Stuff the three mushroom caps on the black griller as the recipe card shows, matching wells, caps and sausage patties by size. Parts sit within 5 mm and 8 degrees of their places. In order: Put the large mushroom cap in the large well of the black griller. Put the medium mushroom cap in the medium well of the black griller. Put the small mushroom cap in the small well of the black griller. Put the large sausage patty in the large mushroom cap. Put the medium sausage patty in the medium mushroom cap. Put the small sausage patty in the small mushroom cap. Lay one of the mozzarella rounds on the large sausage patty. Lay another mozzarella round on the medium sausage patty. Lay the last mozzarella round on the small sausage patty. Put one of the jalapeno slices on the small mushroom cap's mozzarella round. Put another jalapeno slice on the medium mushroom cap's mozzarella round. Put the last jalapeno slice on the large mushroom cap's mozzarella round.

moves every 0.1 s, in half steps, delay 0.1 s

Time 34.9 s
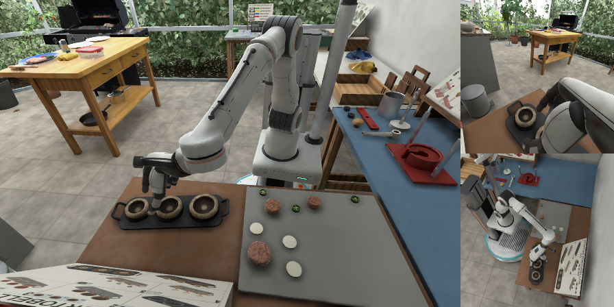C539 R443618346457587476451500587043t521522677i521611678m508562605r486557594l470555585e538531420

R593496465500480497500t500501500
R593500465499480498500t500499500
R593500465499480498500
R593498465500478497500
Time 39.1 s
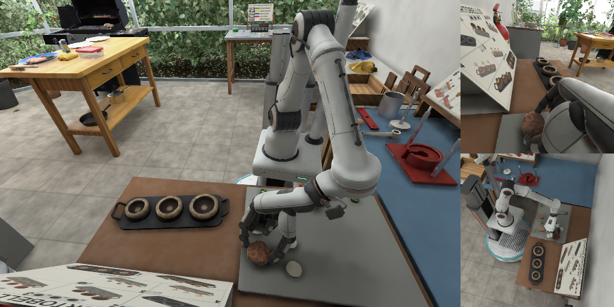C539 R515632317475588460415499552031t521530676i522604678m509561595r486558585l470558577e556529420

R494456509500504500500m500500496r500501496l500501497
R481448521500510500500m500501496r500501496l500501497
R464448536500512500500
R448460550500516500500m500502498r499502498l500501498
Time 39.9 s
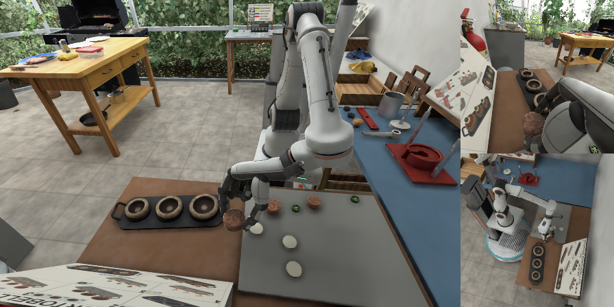C539 R496619336468588465427501568033t522530676i522603678m509564589r486560580l469560572e553526434

R432502569501522502500
R435506567501522502500
R439512562501518502500
R451518548502514503500
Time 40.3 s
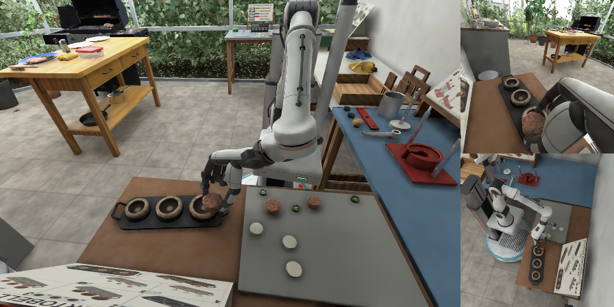C539 R482620350464588470437501578033t522530676i522604678m509564589r486560580l469560572e551525438

R462522540502512503500
R478522524
R490520510501504502500
R497512502t502509499r500501499
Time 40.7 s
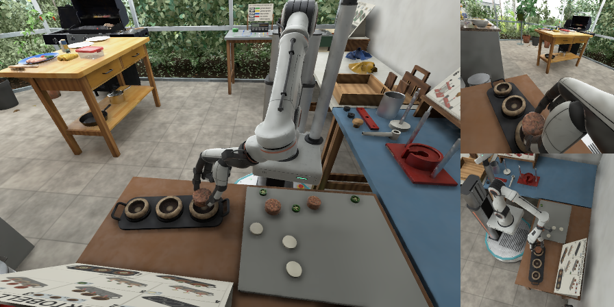C539 R476625356461588473442500581033t522530676i522604678m509564589r486560580l469560572e550525437

hold
R501498502
hold
hold
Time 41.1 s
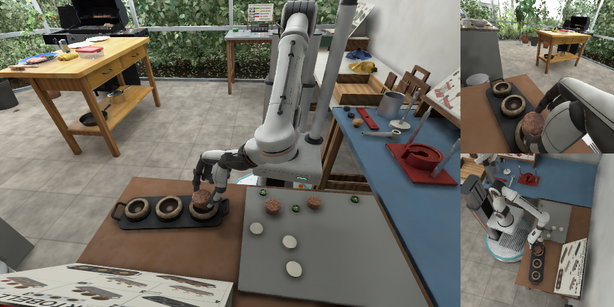C539 R476625356461588473442499582033t522530677i522604678m509564589r486561579l469560572e550525437

hold
hold
R502500499
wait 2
R500498503
hold
R501502502
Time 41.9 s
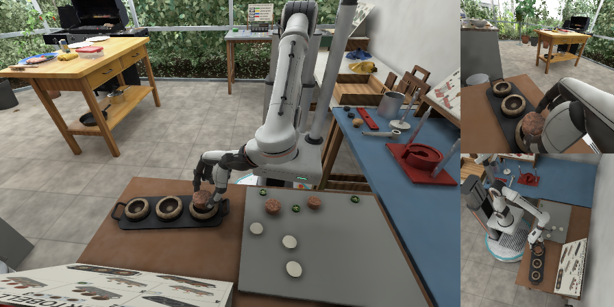C539 R476626356461588473442499582033t522530677i522604678m509564589r486561579l469560572e550525437

R501512502499500498500
R501520502t501504499i500495499
R501522502t499500500i500499500
R501516502t500499500i500501500
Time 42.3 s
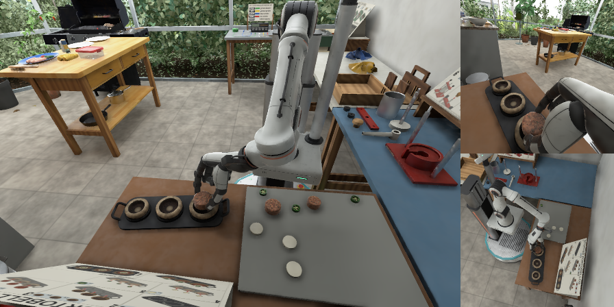C539 R476629356461588473442500582033t523529677i522604678m509564589r486561579l469560572e550526435

R500508500t500499500i500502500
Rt500498500i500502500
Rt499497500i500503500
R498498501t499495500i500504500
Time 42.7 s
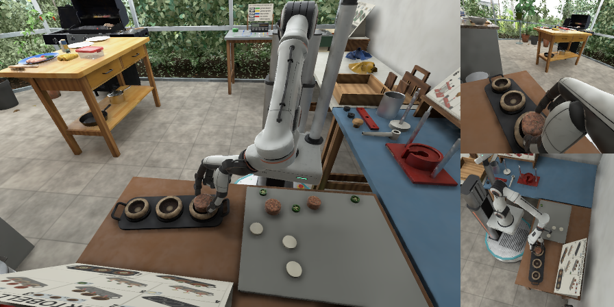C539 R476630356461588473442500582036t523528677i522606678m509564589r486561579l469560572e550526435

R498492501t499495500i500503500
R500482500t499495500i500501500
R501472502t499498500m500499505r500499502l500499502
R501474502t499500500m500499508r500497509l501497507
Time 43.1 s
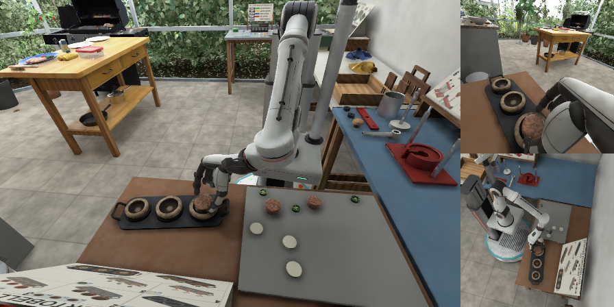C539 R476628355462588473442500582043t522522677i522609678m509564589r486561579l469560572e550525436

R500486500t500501500m500499508r500499507l501498505
Rm500500509r500499504l501498507
Rt500501500m500500508r500500503l500500504
R500500503m500500506l500500504
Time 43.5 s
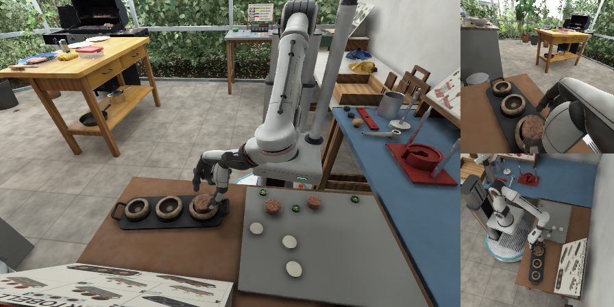C539 R476625355462588473442500582041t522523677i522609678m509562600r486559587l469557580e550525437

Rt500499500i500502500
Rt499491502i499511502r500500501
Rt499478502i499525501m500500501r500500502
Rt500470500i500528499r500500503l501499501
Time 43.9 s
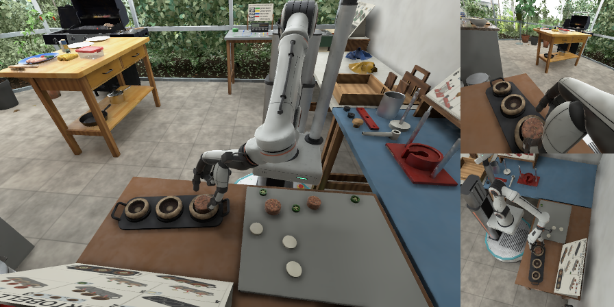C539 R476625356462588473442500582050t521518678i521617680m509562605r486558589l469557582e550525437

Rt501476498i501526496r500500503
Rt501482497i501516497l501499501
Rr500499502l501499501
hold
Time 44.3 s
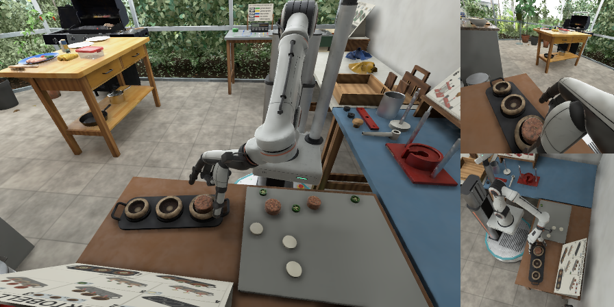C539 R476625356462588473442500582097t521487676i522648676m509562605r486558592l470556583e550525437

Rl500500501
hold
R500496500t500510501i500488502
R500492500t500515501i500482502
R503488500500498500500t500515501i500484501
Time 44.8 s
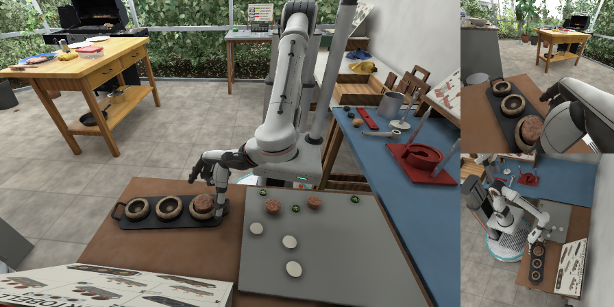C539 R476625356462588473442500582090t522490676i522641678m509562605r486557594l469556585e550525437

R506482501t500512500i500489500
R513478501500496500500t499513500i499488500
R524476500500494500500t500513500i500488500
R534478500500492500500t500512500i500489500
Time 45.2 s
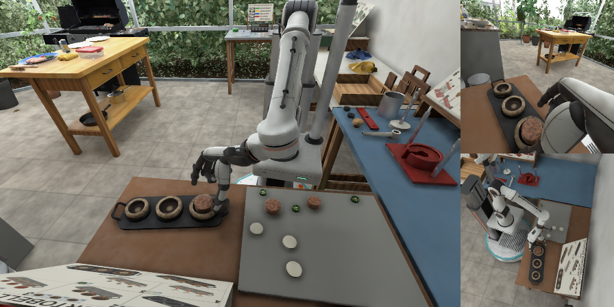C539 R479621355462588472440500580063t521508677i521623678m509562605r486557594l469556585e552525441

R542482499500492500500t500510499i500489493
R549488499500490497500t500509495i500488487
R550492498500490497500t500510488i500494491
R549494496502488499500t501509484i501496491
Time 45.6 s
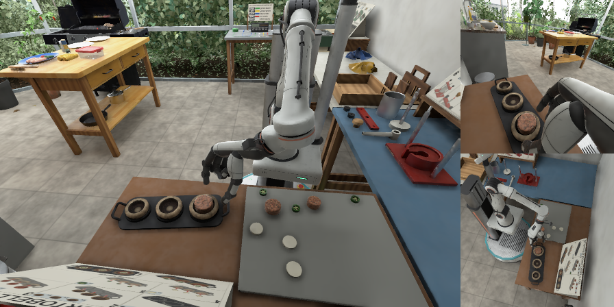C539 R489618355465588470435500576041t522522674i522606668m509562605r486557594l469556585e554524447

R549496496502488499500t501504497i500500502
R549498499500488497500t501507497i502487491
R549498499500488497500t501507493i501496495
R549500499500488497500t500501493i500501495
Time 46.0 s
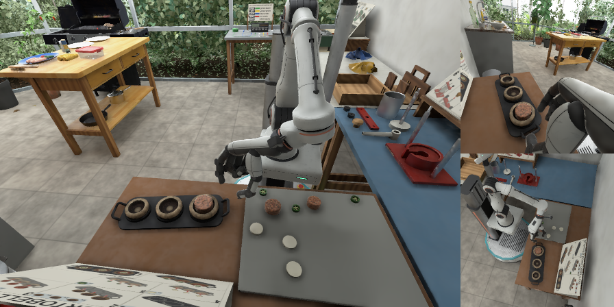C539 R500617354468589467428500570027t523531665i523598662m509562605r486557594l469556585e554524451

R549502496500486497500t499495498
R548504498502486496500t499495501
R549506499502488496500
R549508499500488497500
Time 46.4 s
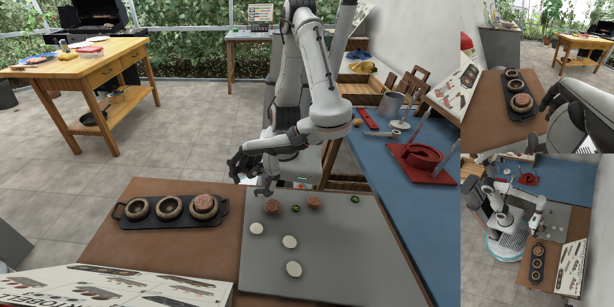C539 R511618354472589465422500563032t522529660i522604661m509562605r486557594l469556585e554525455

R548512498502488499500
R545516497502488499500
R542522497500488497500
R539528499500490497500
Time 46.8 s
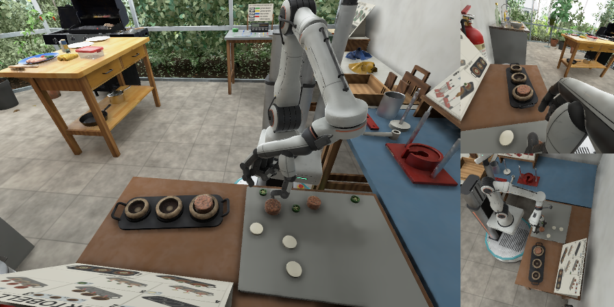C539 R522621353475590464417499556032t523529659i522604661m509562605r486557594l469556585e553525455

R532532499500492497500
R522532499500492497500
R511530502500494497500
R504524502500496497500
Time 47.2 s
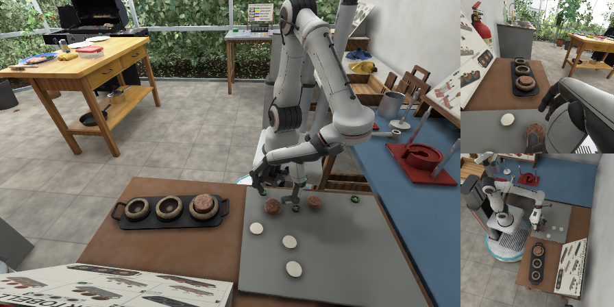C539 R529628352478590463414500550032t523529659i522604661m509562605r486557594l469556585e553524452

R500518500
R500510500500498500500
hold
hold
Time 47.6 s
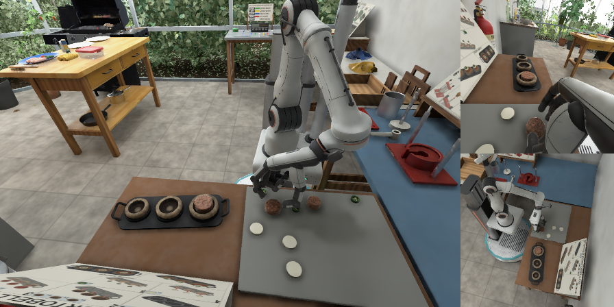C539 R529631352479590462413500549032t523529659i522604661m509562605r486557594l469556585e554524451

hold
hold
R498508501
R498516501t501503496i501497496
R498518501t501505496i501495496
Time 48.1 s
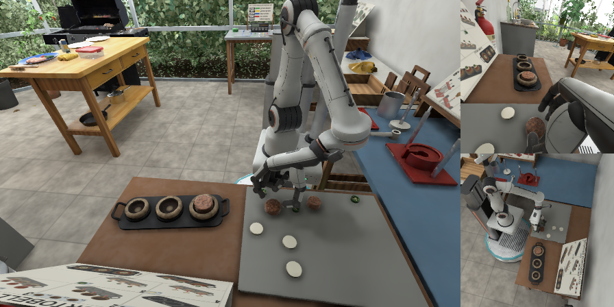C539 R529633352479590462413500549032t523530659i522604660m509562605r486557594l469556585e554524450

R498512501500500497500t501505496
R500514500i500496499
R499516498500500500500i501495500
R497512500t499496502i501495500
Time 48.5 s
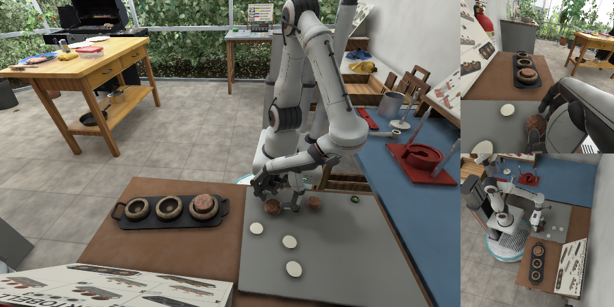C539 R529636352480591463413501549024t524535655i524598657m509562605r486557594l469556585e554524448

Rt499498502i500499499
Rt499502501i500498499m500500497r500500498l501500498
Rt500504499m500499495r500500496l501500496
Rt500504498r500500496
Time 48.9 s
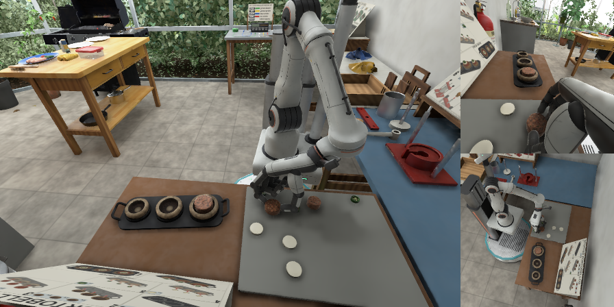C539 R529637352479590463413500549025t523533656i524596656m509562604r486557593l470556584e554524448

R500500500t501506497i501496499m500500495r500500496l501500496
R500498500m500500496r500501496l500501497
R500490500i501495499m500500496l500501497
R497482500i500494499m500500496r500501497l500501497
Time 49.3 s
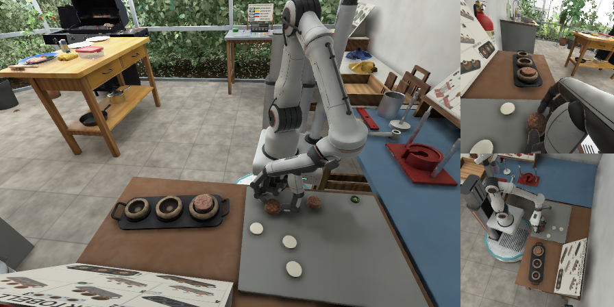C539 R529637352479590463413500549024t524534655i524597656m509562598r486557587l470556579e554524448

R496468501500502500500m500500496r500501496l500501497
R488454501500504500500t500503499i500496499m500501497
R468446501500508500500t500504499m500501499r499502498
R446446500500512500500
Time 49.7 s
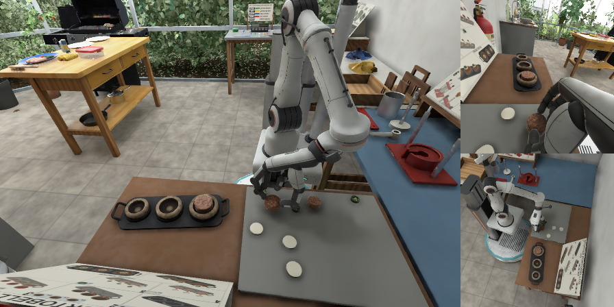C539 R527629352479590463414500551024t524534655i524596657m509562593r486558583l469558575e553524453

R422458502500516500500t501505498i501495498m500501499r499501499l500501499
R406472504498520501500t501506498i501494498m500501498r500501498l500501498
R396486504500522503500t501507498m500501497r500501497
R398494502500524503500i501493497l501501498
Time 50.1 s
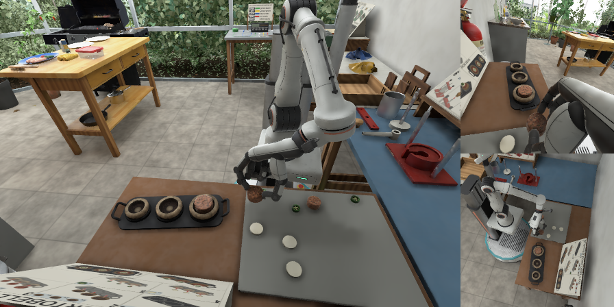C539 R509621353475591466421502561025t524534655i524596657m509564592r486560582l469559574e554524452

R395498502500524503500m500500498r500501498
R395498502500524503500
R395500502500524503500i501493498
R395502502501524504500
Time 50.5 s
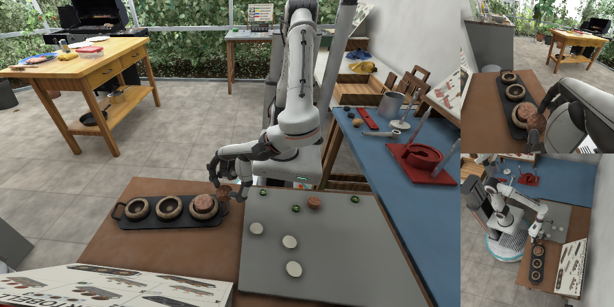C539 R486620353470591471433502574025t524534655i524596657m509564589r486561580l469560573e552525442

R396506504501524504500
R398508502500522503500
R398510502500520503500
R406514504500518503500
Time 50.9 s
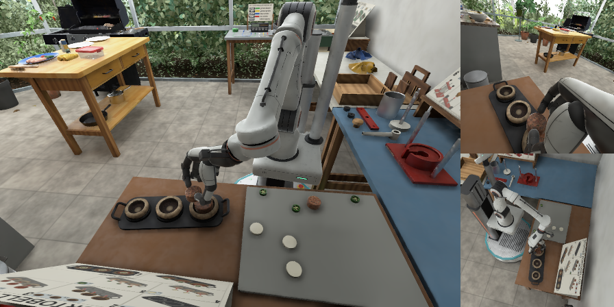C539 R463621354465591476446501584025t524534655i524596657m509564589r486561580l469560572e545527429

R425520502500514503500
R444524501500510503500
R467526502
R487522502500502503500
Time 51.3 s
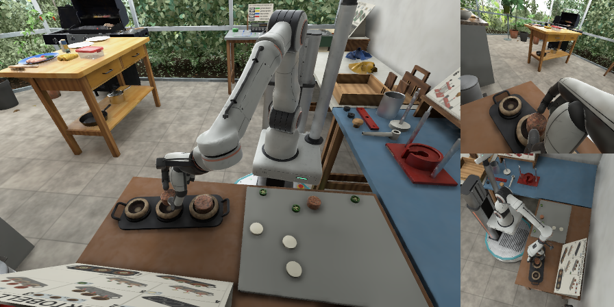C539 R447626354463591480454501589025t524534655i524596657m509564589r486561580l469560572e538530422

R496512501
R500504500
hold
hold
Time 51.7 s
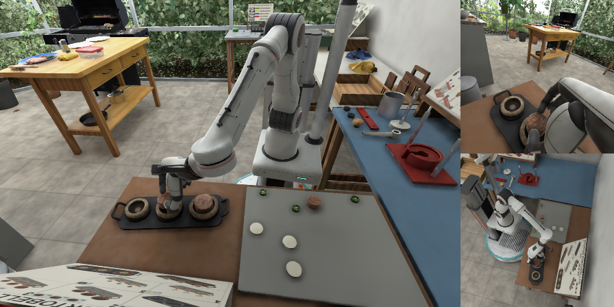C539 R446629354462591480455501589025t524534655i524596657m509564589r486561580l469560572e537531421

R504506502501500502500
R505516504
R502520503501502502500
R501518502t500505499i501495498
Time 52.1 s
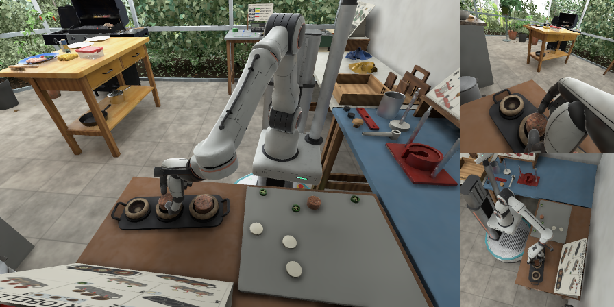C539 R447631354462590481455500589025t524534655i524596657m509564589r486561580l469560572e537531419

R501516502t500502499i500498499
R501514502t500499500i500501500
R500508500t500498500i500502500
R501504502t500497500i500502500
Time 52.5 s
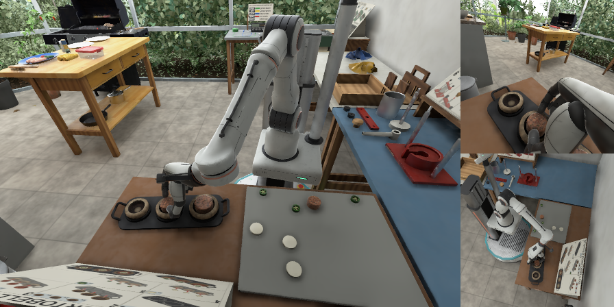C539 R447635354461590481455499589026t524533655i524596657m509564589r486561580l469560572e536532418

Rt500497500i500503500
Rt499497501i499503500
Rt499499500i499504500m500499502r500499502l500499502
Rt500501500i500502500m500499508r500498506l500500504
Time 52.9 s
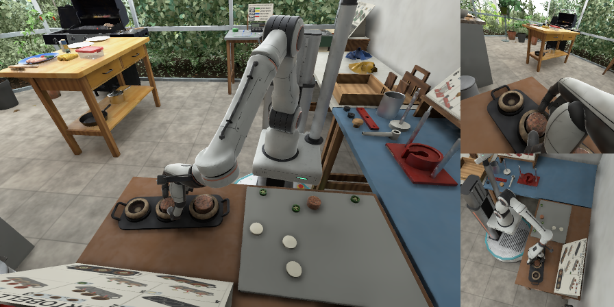C539 R447635354461590481455499589031t524530655i523600657m509564589r486561580l469560573e536532418

Rm500499508r500498505l500500505
R500492500i500500499m500500509l501497506
R501482502m500499508r500497505l500498504
R506468501500498500500r500497505
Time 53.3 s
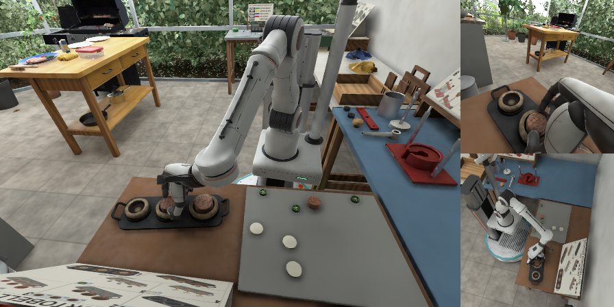C539 R447634354461590481455499589030t524531655i523602657m509562599r486558585l469557579e536532419

R514456502500494500500t499501500m500500504r500498505l500500502
R537452503500490500500r500500503l501500502
R561458503500488500500t499500501i500499500r500501504l501498504
R583470502500484500500t500502500i500497499r500501502l501499502
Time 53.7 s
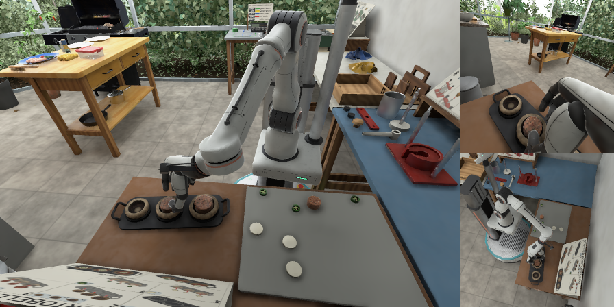C539 R453625355462590479450499587029t523532655i523602656m509562605r486556591l469557582e542528426

R596480502500480500500t500501499i500499500m500500501r500501502l501499502
R601490503500478500500t500502500i500498500m499500500r500501500
R601496503499478498500t500504499i500497499m500500496r500501497l500500498
R601498503499476498500t501500500i500501500m500500501r499500500l500500501
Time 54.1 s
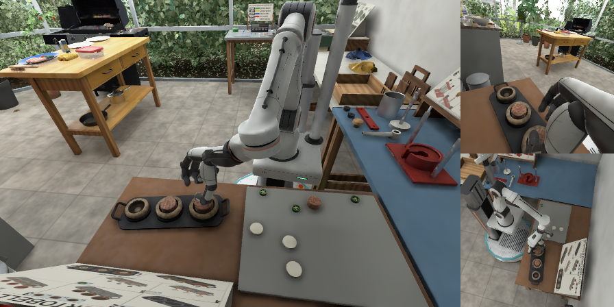C539 R474621355465590473438499578026t523533655i523600656m509562605r486557593l470555584e551525440

R603500502500474497500t500499500m500500501l500500501
R603500502500474497500i500502501r500500502
R601500503500474497500
R601500503500472497500
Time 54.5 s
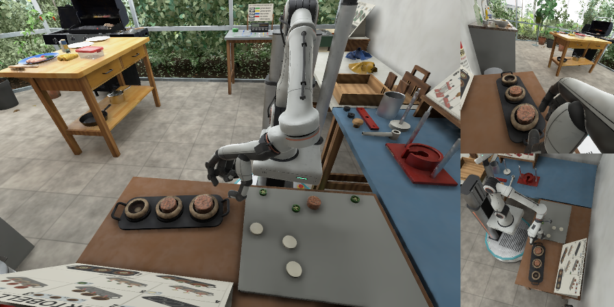C539 R497621355470589467424499565027t523533655i524600656m509562605r486557594l470556585e554524453

R600502502500472497500
R600502502500472497500
R602500500500472497500
R599500500499474496500
